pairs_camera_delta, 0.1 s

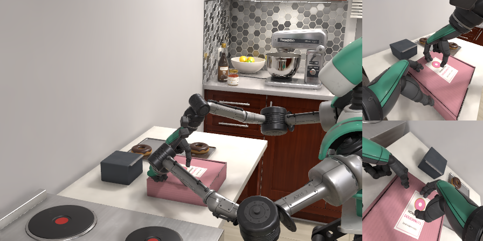R -5 148 1501, 18 96 22, -91 8 41, 45, tips 15 17 125, 23 79 125, 6 76 125, -10 40 66, -21 39 59. L -18 182 1406, 47 61 63, 63 26 -73, 90, tips 15 6 125, 24 -100 126, 6 -99 126, -10 -40 66, -22 -39 59. Base. Camera 681, 0 -95 -30

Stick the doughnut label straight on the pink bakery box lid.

R: position x=+13 y=+8 z=-12 rotation rx=-0.1 ry=+0.0 rz=-0.3 grip=+2 thumb thumb_x=+0 thumb_y=+0 thumb_z=+0 index index_x=+1 index_y=+3 index_z=+0 middle middle_x=+0 middle_y=+0 middle_z=+0 ring ring_x=+0 ring_y=+0 ring_z=+0 little little_x=+0 little_y=+0 little_z=+0 | L: position x=+0 y=+6 z=+2 rotation rx=-0.8 ry=+0.4 rz=-0.7 grip=-1 thumb thumb_x=+0 thumb_y=+0 thumb_z=+0 index index_x=+0 index_y=+0 index_z=+1 middle middle_x=-2 middle_y=+3 middle_z=+1 ring ring_x=+0 ring_y=+0 ring_z=+0 little little_x=+1 little_y=+1 little_z=+0 | base forward=+0 left=+0 turn_left=+0.0
